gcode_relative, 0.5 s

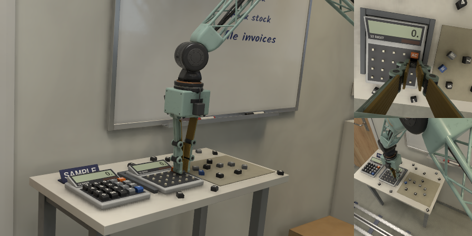R 823 -387 848, 0 0 -100, -100 0 0, 19. Base. Camera 1763 560 1248, -68 -71 -19, -73 68 8

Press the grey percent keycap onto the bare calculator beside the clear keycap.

G91 G1 X0.0 Y0.0 Z-0.2 A0.0 B0.0 C0.0 S33.5
